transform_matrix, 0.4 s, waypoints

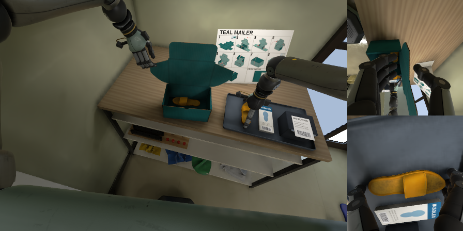R 634 -341 840, 3 -1 -100, 96 -28 3, 126, tips 0 -94 133, 23 90 136, 0 91 136, -23 89 137. L 712 170 1082, 18 -37 -91, 98 -5 21, 36, tips 0 28 145, 23 -26 147, 0 -26 147, -23 -26 147. Base. Head 6 54. Camera 129 7 1483, 57 6 -82, 10 -99 0
right matrix: 0.276 0.961 0.031 0.634 0.961 -0.276 -0.011 -0.341 -0.002 0.033 -0.999 0.840; gripper: 0.126; thumb: 0.000 -0.094 0.133; index: 0.023 0.090 0.136; middle: 0.000 0.091 0.136; ring: -0.023 0.089 0.137
left matrix: 0.127 0.975 0.180 0.712 0.927 -0.053 -0.371 0.170 -0.352 0.214 -0.911 1.082; gripper: 0.036; thumb: 0.000 0.028 0.145; index: 0.023 -0.026 0.147; middle: 0.000 -0.026 0.147; ring: -0.023 -0.026 0.147
base: 0.000 0.000 0.000
head: 0.100 0.951

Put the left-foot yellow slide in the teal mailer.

right matrix: 0.279 0.960 0.033 0.635 0.960 -0.278 -0.012 -0.341 -0.002 0.035 -0.999 0.839; thumb: 0.000 -0.085 0.139; index: 0.023 0.073 0.146; ring: -0.023 0.072 0.147
left matrix: 0.127 0.976 0.179 0.712 0.927 -0.053 -0.371 0.170 -0.353 0.214 -0.911 1.082
head: 0.098 0.950
